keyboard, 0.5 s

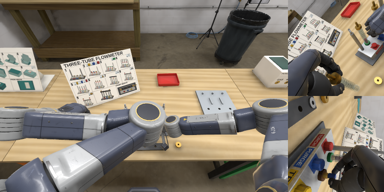R 0 621 381, -1 71 71, -100 0 -2, 1, tips 15 35 124, 16 58 125, 6 44 72, -10 40 63, -21 39 57. L -237 464 257, 1 100 3, -34 4 -94, 13, tips 16 -31 124, 24 -59 125, 7 -59 125, -10 -43 56, -22 -42 51. Base. Head 0 49. Camera 698, 0 75 66, 100 0 0

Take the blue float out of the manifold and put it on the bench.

R> d1 r9 s4 x1 middle 0 0 -5 ring 0 0 -4 little -1 1 -3 L> x13
